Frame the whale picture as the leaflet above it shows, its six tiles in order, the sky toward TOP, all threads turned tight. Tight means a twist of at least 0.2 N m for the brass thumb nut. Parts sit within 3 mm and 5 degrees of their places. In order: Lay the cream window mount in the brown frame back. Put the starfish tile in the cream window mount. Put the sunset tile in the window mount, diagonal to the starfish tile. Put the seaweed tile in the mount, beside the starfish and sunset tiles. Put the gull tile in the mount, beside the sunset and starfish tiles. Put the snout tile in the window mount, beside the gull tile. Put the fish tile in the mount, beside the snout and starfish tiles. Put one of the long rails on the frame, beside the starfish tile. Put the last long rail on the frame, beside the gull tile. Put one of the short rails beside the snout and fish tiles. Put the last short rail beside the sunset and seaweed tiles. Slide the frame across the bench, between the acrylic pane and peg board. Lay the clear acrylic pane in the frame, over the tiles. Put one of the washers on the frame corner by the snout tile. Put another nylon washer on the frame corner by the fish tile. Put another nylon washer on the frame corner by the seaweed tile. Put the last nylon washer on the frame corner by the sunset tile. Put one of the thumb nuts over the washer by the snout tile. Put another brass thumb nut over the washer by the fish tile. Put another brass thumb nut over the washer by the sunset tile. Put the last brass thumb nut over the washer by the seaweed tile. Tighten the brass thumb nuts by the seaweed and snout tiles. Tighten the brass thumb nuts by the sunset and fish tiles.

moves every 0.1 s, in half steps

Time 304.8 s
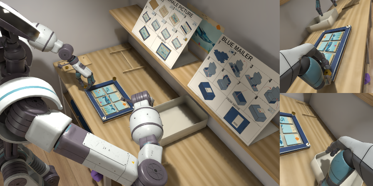C543 R522804528500600500540500591110t522493653i534623655m509623655e521740388 L428822603499600500403499524016t522460652i534423654m509425654e309706615

L502502502
L499504504t501491498m500503499
L497504504
L496504499
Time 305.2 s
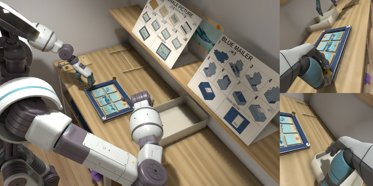C543 R522804528500600500540500591110t522493653i534623655m509623655e521740388 L428822603500600500403499524015t522460653i534423654m509425654e309706615

L496504497
L499504496
L503504496
L504504501
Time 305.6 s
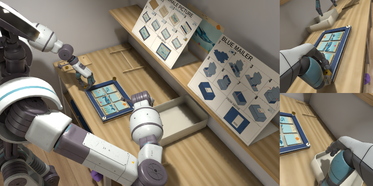C543 R522804528500600500540500592110t522493653i534623655m509623655e521740388 L428822603499600500403499524015t521460653i534423654m509425653e309706615

L503504505
L499506504
L498506502t502490497
hold
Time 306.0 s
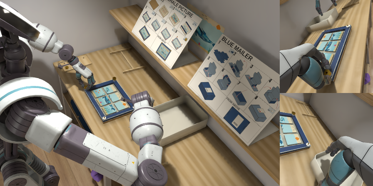C543 R522804528500600500540500591110t522493653i534623655m509623655e521741388 L428823603499600500403499524015t521459652i534423654m509424654e309707615

L498500500
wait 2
L498500500
L498502500t502494499i499505499m500503499
Lt501498500i500502500m500501500
L498502500t500501500i500499500m500499500
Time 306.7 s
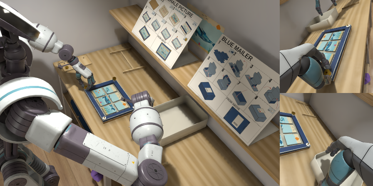C543 R522804528500600500540500591110t522493653i534623655m509623655e521740388 L428823603499600500403499524016t522459653i534422655m509424654e309707615

hold
R500500500 Lt500501500i500499500m500499500
Lt500501500i500499500m500499500
Lt500503500i500497500m500497500
Lt500507500i499494499m500492500
Li499494500m500491500
Lt500505501i500497500
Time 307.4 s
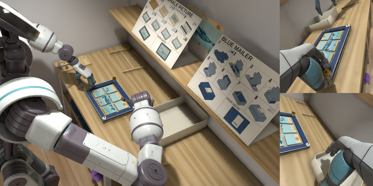C543 R522804528500600500540500592110t522493653i534623655m509623655e521740388 L428824603499600500403499524029t521466653i534416654m509416654e309707615

Lm500499500
L500494500t500503500i500499500m500500501
L500484500m500501500
L500468500t500502500
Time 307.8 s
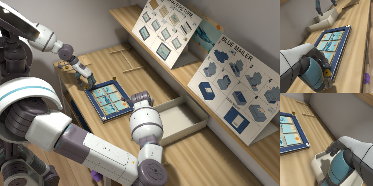C543 R522804528500600500540500591110t522493653i534623655m509623655e521740388 L428822603499600500403499524035t521469653i534414655m509414655e309706615

L500456500
L500454498
L502462500
L502478500
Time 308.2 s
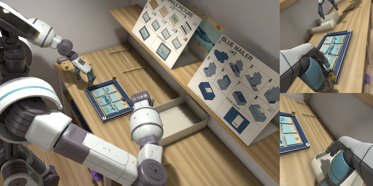C543 R522804528500600500540500591110t522493653i534623655m509623655e521740388 L428813603499600501403499524036t521470653i534414655m509414654e307700615

L500494500
hold
hold
hold
hold
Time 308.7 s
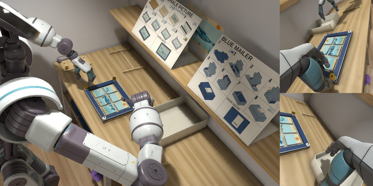C543 R522804528500600500540500591110t522493653i534623655m509623655e521740388 L428812603499600500403499524036t521470653i534414655m509414654e307699615

hold
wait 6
Le498502500
Le498504500
Le496504499
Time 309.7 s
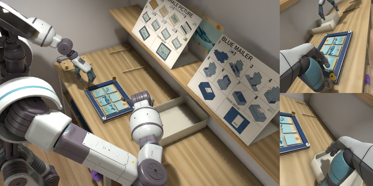C543 R522803528500600500540500591110t522493653i534623655m509623655e521740388 L428812603499600501403499524036t521470653i534414655m509414654e307699615

Le498506500
Le496508499
hold
Le492512499
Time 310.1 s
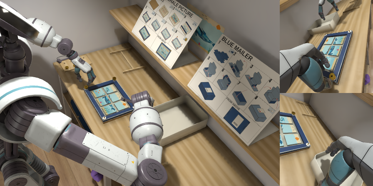C543 R522804528500600500540500591110t522493653i534623655m509623655e521740388 L428813603499600500403499524036t521470653i534414655m509414654e306701614

hold
Le490512496
Le489514494
Le487522492
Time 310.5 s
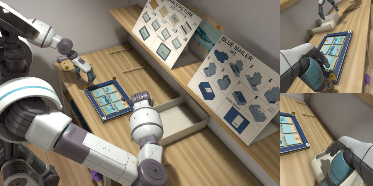C543 R522804528500600500540500591110t522493653i534623655m509623655e521740388 L428813603499600500403499524036t521470653i534414655m509414654e304703613

Le486526489
Le480536484
Le477552478
Le472560473
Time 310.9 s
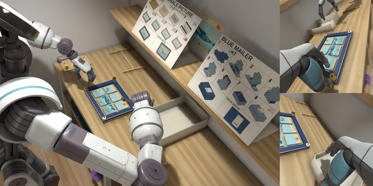C543 R522803528500600500540500591110t522493653i534623655m509623655e521740388 L428812603499600500403499524036t521470653i534414655m509414654e301711610

Le475566469
L500498502e478570466
Le480572464
Le484574463
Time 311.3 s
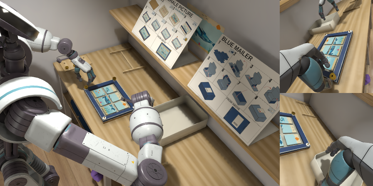C543 R522804528500600500540500592110t522493653i534623655m509623655e521740388 L428812603499600500403499524036t521470653i534414655m509414654e296726603

Le488574461
Le491572460
Le495572459
Le499572457
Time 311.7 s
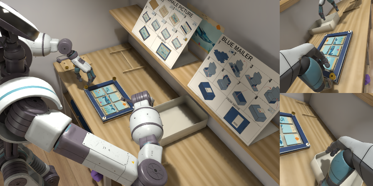C543 R522804528500600500540500591110t522493653i534623655m509623655e521740388 L428812603499600500403499524036t521470653i534414655m509414654e294741594

Le504572456
L500500500502500500500e508570457
Le510568457
Le509548469
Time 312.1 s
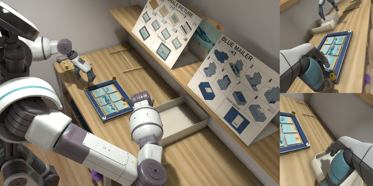C543 R522804528500600500540500592110t522493653i534623655m509623655e521740388 L428813603499600501403499524036t521470653i534414655m509414654e295756585

hold
hold
hold
hold
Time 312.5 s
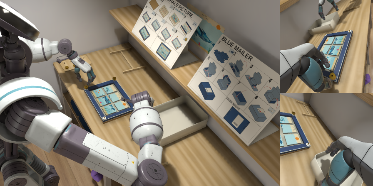C543 R522804528500600500540500591110t522493653i534623655m509623655e521740388 L428812603499600501403499524036t521470653i534414655m509414654e295759583

hold
L493496515500492500500t500501500i500499500m500498500
L484492536500484500500
L470486566500470500500m500499500
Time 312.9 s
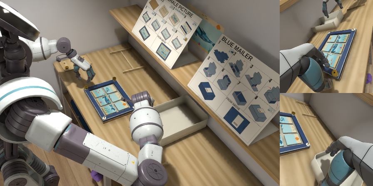C543 R522804528500600500540500591110t522493653i534623655m509623655e521740388 L425811608499600501401499516037t521471653i534413655m509413654e294759583

L460484589500458500500
L451488605500452500500e481512470
L448496615500448500500
L447506617500446500500
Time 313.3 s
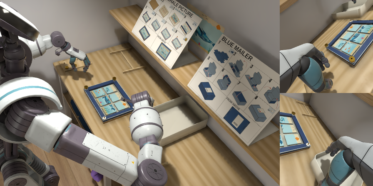C543 R522804528500600500540500591110t522493653i534623655m509623655e521740388 L415809631499600499402499480038t521471653i534413655m509413654e290760577

L447514617502446500500
L448528615502446500500
L450538613502448502500
L453546606502452502500
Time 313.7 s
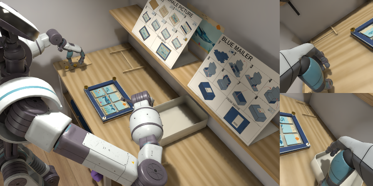C543 R522804528500600500540500591110t522493653i534623655m509623655e521740388 L404816655499600498416498445038t521471653i534413655m509413654e292765574

L459546594504456501500
L470540568504466501500
L480528543504478501500
L490514521
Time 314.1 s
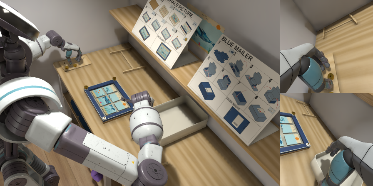C543 R522804528500600500540500591110t522493653i534623655m509623655e521740388 L398823668500600499430499428038t521471653i534413655m509413654e297770573

hold
hold
hold
L500512502
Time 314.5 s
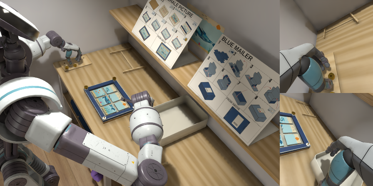C543 R522804528500600500540500591110t522493653i534623655m509623655e521740388 L398823668499600500430500429038t521471653i534413655m509413654e297771573

L500524502
L500532502
L500534502500498500500
L500530500
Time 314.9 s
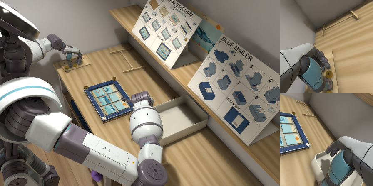C543 R522804528500600500540500591110t522493653i534623655m509623655e521740388 L398829669499600500430499428038t521471653i534413655m509413654e298773572

L500520500
L500508500
hold
Lt500498500i500502500m500502500
Lt500495500i500505500m500505500
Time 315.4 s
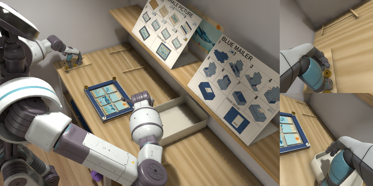C543 R522804528500600500540500591110t522493653i534623655m509623655e521740388 L398831668499600500431499428038t521471653i534413655m509413654e299773571

Lt500491500i500508500m500508500
Lt500489500i500510500m500510500
Lt501496499i500501499m500501499
L500504502500500500500t501492498i500503499m500503499
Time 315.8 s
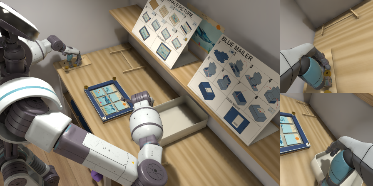C543 R522804528500600500540500592110t522493653i534623655m509623655e521740388 L398831668499600500431499428021t521463653i534422655m509422654e299773571

Lt501488497i499505499m500505498
Li499507499
L500502500
hold
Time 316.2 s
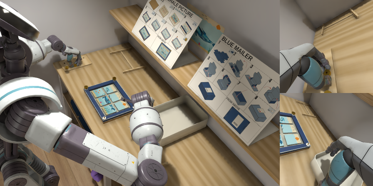C543 R522804528500600500540500591110t522493653i534623655m509623655e521740388 L398832668499600500431499428015t521459652i533423654m509424653e299773571

Li499506498
hold
Lt502491497
L500502500
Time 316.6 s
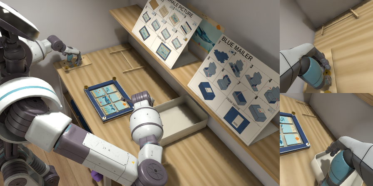C543 R522804528500600500540500591110t522493653i534623655m509623655e521740388 L398832668499600500431499428015t521459652i533423654m509424653e299773571

L500498500
L500492500
L500480500t501493499i499505499
L500472500t501495499i500504499m500502500
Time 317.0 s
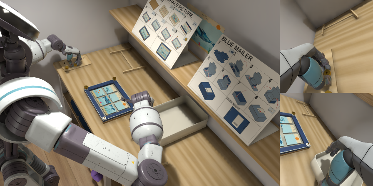C543 R522804528500600500540500591110t522493653i534623655m509623655e521740388 L398830668499600500431499428015t521459652i533423654m509424653e299773572

L500474500
L500482500
L500490500t501494499i499505499
hold
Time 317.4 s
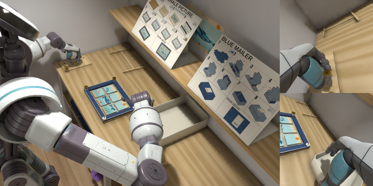C543 R522804528500600500540500591110t522493653i534623655m509623655e521740388 L398826668499600500431499428016t521460653i534423654m509424654e298771572

hold
hold
L510496490500502500500t502493498m500503499
L522492477
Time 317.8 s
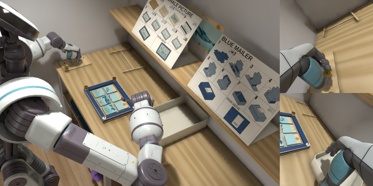C543 R522804528500600500540500591110t522493653i534623655m509623655e521740388 L399825668499600500430499428016t521460653i534423655m509424654e298771572

L541486462500502500500
L558482447500504500500
L575478432500506502500
L585474421500506500500t501492498i499506499e533524498
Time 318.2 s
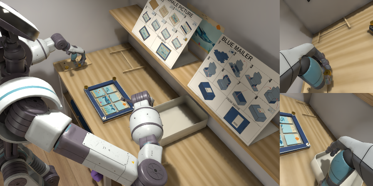C543 R522804528500600500540500592110t522493653i534623655m509623655e521740388 L411822657498600500428499430016t522460653i534423655m509425654e301774572

L592474416500506500500t501490498m499503499e541530499
L594478415498506500500t501489497i499507498m499504499
L594482415498506500500
L594480415500508500500i499508497m500505498
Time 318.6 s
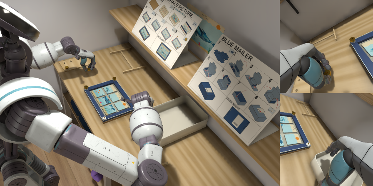C543 R522804528500600500540500591110t522493653i534623655m509623655e521741388 L430817639499600500426499433015t521459653i534423655m508425654e310780572

L592486413500508500500
L594490415500506500500
L594490415498506498500
L594494413498508498500
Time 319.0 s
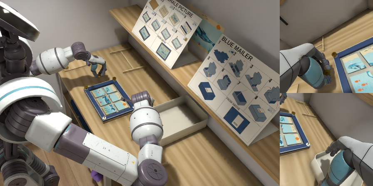C543 R522804528500600500540500591110t522493653i534623655m509623655e521740388 L450814621499600500422499437014t521460653i534424654m509426654e324787572

L594498413500508500500
L594500415500506500500
L596502415498506500500
L594506413498506498500
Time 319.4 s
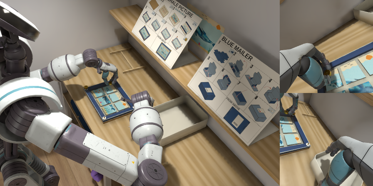C543 R522804528500600500540500591110t522493653i534623655m509623655e521740388 L470814602498600500419499441014t521460653i534424654m509426654e342794569

L594510413500508498500
L594512413500508500500
L594512415500506500500
L590514416500506500500
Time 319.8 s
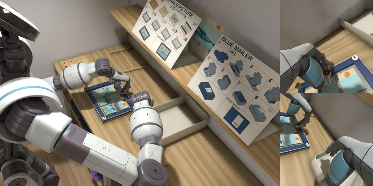C543 R522804528500600500540500591110t522493653i534623655m509623655e521740388 L490817584498600500417499445014t521460653i534424654m509426654e361799562

L580514427500506498500
L567512439
L546510455498504498500
L531506471
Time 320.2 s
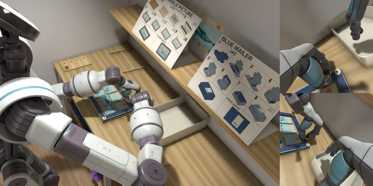C543 R522804528500600500540500591110t522493653i534623655m509623655e521740388 L505819570499600501415499448014t521460653i534424654m509426654e375802556

L515504486
L505500497500500500500
hold
hold
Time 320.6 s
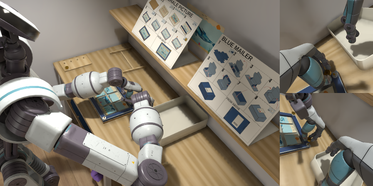C543 R522804528500600500540500591110t522493653i534623655m509623655e521740388 L507820568499600500414499448014t521460653i534424654m509426654e377802555

L501502494
L504504487
L505506483
L505506483
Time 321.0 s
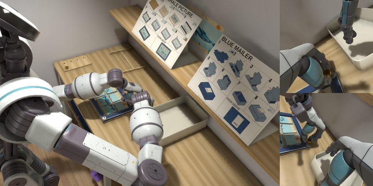C543 R522804528500600500540500591110t522493653i534623655m509623655e521740388 L508821566499600500414499448014t521460653i534424654m509426654e377802553

L504508489t502488497i498507498m500503499
L503510494
L500508500
L500506500t502492498i499506498m500502499
